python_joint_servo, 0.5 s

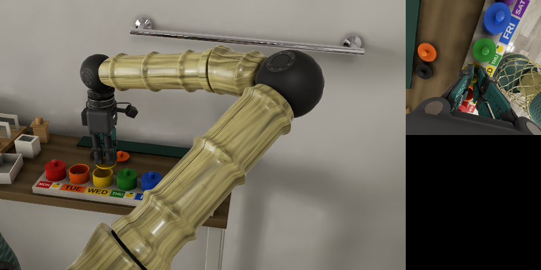R joints 131 38 61 117 -63 -76 -27, 617 -93 99, 0 0 -100, -100 -8 0, 10. Torso joints 419. Camera -300 -463 714, 87 11 -49, 16 -99 5
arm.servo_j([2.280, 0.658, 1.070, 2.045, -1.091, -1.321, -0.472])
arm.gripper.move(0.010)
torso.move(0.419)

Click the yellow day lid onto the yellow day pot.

arm.servo_j([2.265, 0.646, 1.064, 2.061, -1.105, -1.292, -0.447])
arm.gripper.move(0.000)
